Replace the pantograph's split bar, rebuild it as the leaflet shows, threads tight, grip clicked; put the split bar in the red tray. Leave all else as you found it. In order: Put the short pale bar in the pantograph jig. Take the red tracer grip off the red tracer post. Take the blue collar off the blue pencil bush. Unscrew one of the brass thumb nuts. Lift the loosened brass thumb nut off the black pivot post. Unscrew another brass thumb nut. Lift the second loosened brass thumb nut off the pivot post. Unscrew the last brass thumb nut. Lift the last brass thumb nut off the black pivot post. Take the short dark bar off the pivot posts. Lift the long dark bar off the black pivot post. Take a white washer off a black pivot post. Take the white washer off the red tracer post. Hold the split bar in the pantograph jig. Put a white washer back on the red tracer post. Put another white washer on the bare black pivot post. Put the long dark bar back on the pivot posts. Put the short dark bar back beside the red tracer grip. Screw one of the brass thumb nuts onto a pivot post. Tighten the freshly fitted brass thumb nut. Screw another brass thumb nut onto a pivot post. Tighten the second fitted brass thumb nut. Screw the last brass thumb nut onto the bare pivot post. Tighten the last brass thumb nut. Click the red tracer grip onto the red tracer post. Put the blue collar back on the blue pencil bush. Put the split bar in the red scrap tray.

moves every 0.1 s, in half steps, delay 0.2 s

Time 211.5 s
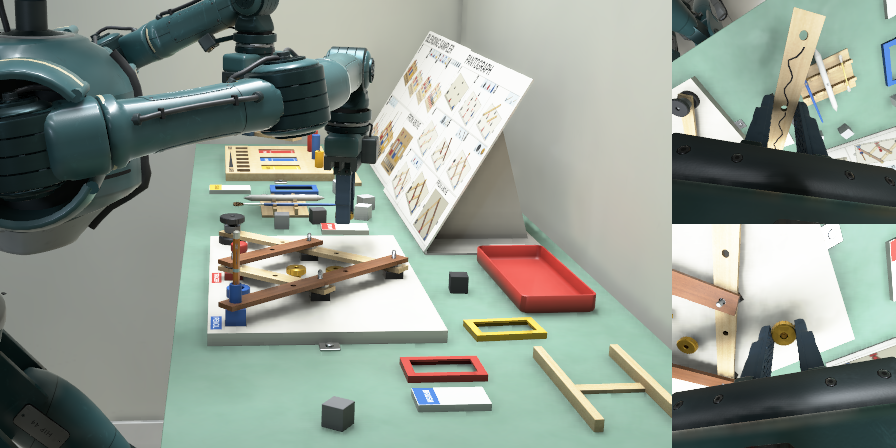C513 R504591647500600501509499600025e486538573 L467572704499600501556500583024e404547731

R474498472501402502500
R473500471500402503500
R471500469498402501500
R469500466500406500500
R473508471500428500500
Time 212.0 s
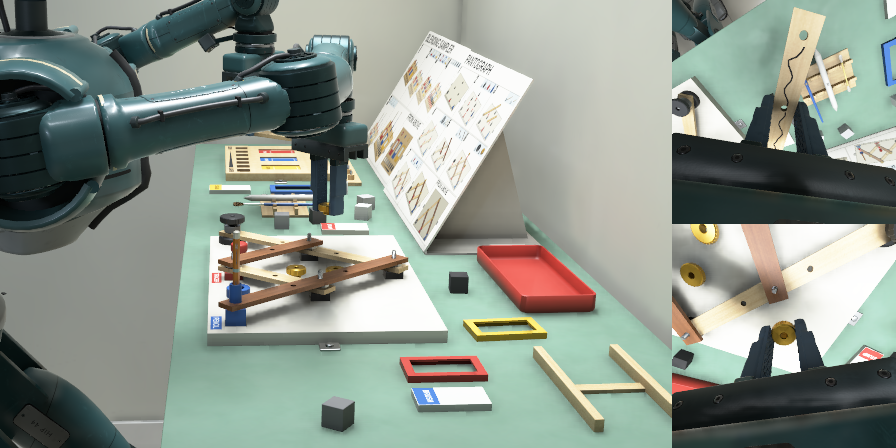C513 R497588640499600501427499568025e489537565 L467572704499600501556500583024e404547731

R483524483498464501500
R492526494498490501500
hold
R502502499
hold
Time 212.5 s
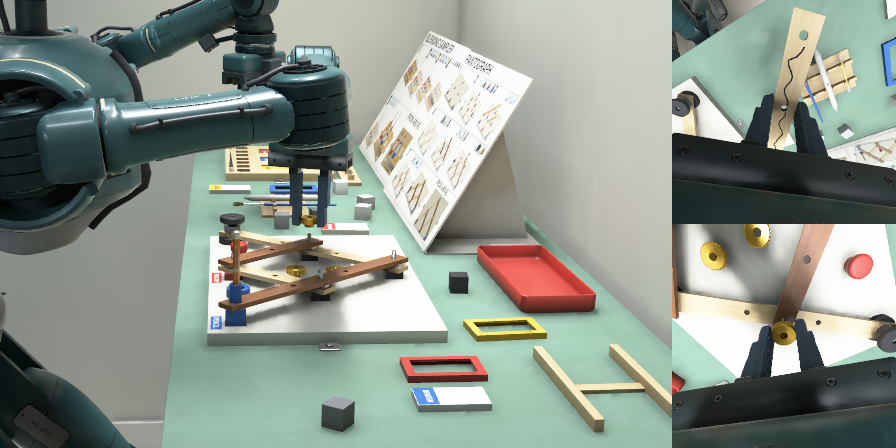C513 R491592634499600500403499523025e491539559 L467572705499600501556500583024e404547731

hold
R500502500
R500506500
R500510500
R500510500
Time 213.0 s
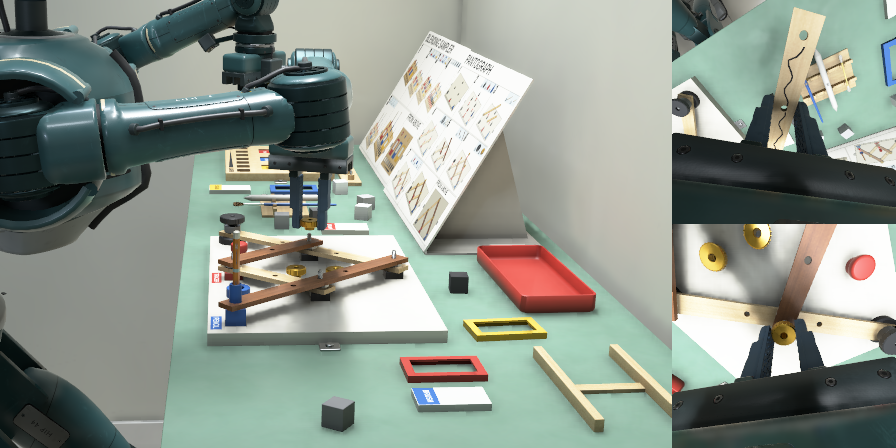C513 R492592634499600500403499523025e492540559 L467572704499600501556500583024e404547731

R500510500
R500510500
R500508500
R500504500
hold
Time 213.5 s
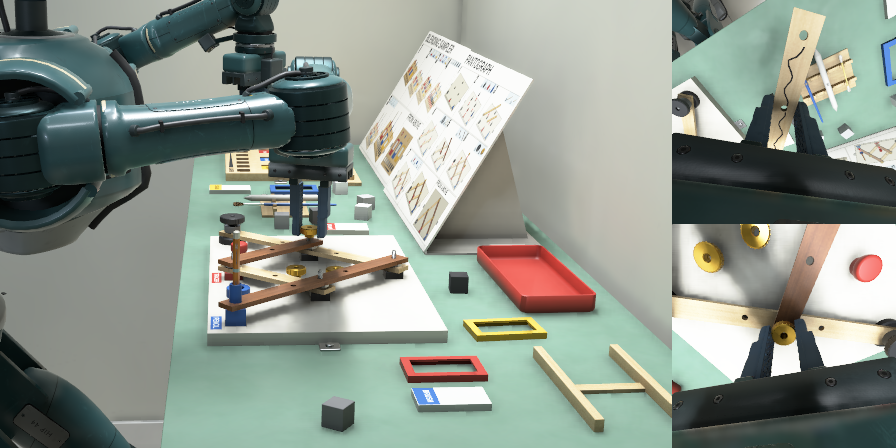C513 R492595634499600500403499523025e492541559 L467572704499600501556500583024e404547731

hold
R500500500500548500500
R500500500500596500500
R500500500499616498500e499488498
R500500500500616500500
R500500500500618500500
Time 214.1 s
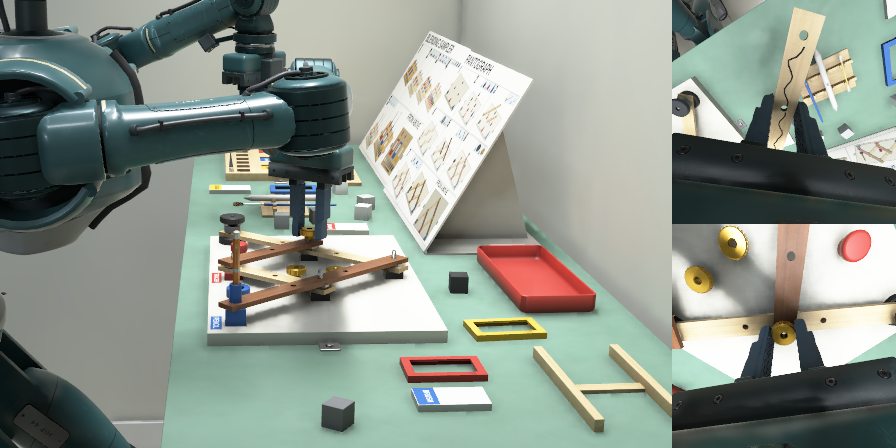C513 R492595634499600500417499555025e492541559 L467572704499600501556500583024e404547731

R500500500500616500500
R500500500500618500500e497484500
R500500500500618500500
R500500500500618500500
R500500500499618498500
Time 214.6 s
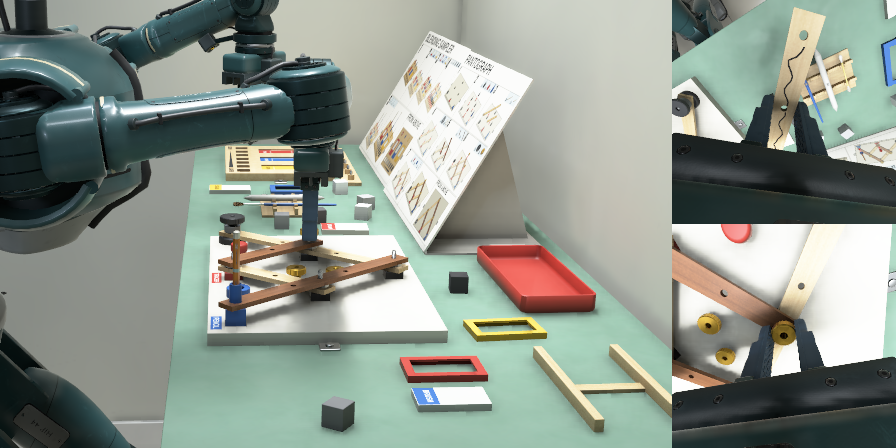C513 R492595634499600500510500599025e491538559 L467572704499600501556500583024e404547731

R500500500499618498500
R500500500500618500500
R500500500502618499500
R500500500500616500500
R500500500500618500500
